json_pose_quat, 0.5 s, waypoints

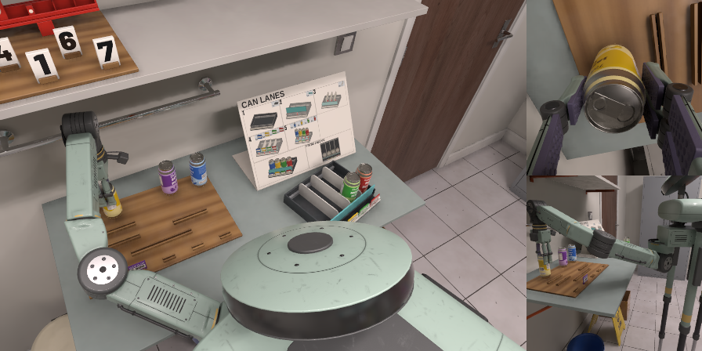R 819 35 109, 1 0 -100, -86 50 -1, 50. Base. Camera 20 252 948, 47 -51 -72, -71 -71 4
{"arm": {"position": [0.819, 0.035, 0.109], "rotation": [0.002, -0.498, 0.867, -0.003], "gripper": 0.050}, "base": [0.000, 0.000, 0.000]}

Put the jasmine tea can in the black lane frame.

{"arm": {"position": [0.784, 0.002, 0.173], "rotation": [0.000, -0.423, 0.906, -0.004], "gripper": 0.042}}
